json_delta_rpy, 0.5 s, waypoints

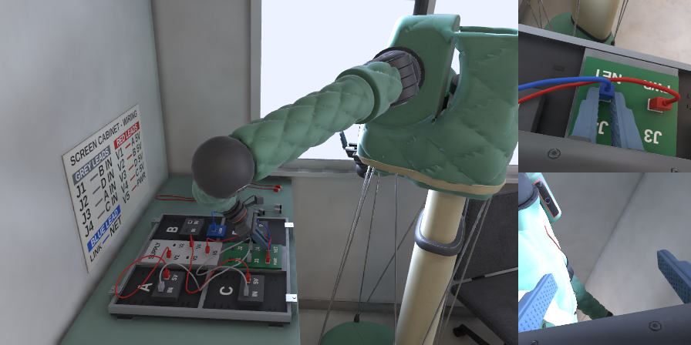R 245 -188 1178, 20 47 86, 98 -15 -14, 110. L 371 354 934, -57 -28 -77, -43 90 0, 14. Base. Camera -108 1272 1664, 44 -80 -41, -88 -48 1

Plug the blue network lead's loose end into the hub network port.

{"right": {"position": {"x": -0.3, "y": -0.3, "z": 0.0}, "rotation": {"roll": 0.1, "pitch": 0.0, "yaw": 0.0}}, "left": {"position": {"x": -2.2, "y": 0.0, "z": -1.0}, "rotation": {"roll": -0.1, "pitch": 0.1, "yaw": 0.0}, "grip": 0.22}}
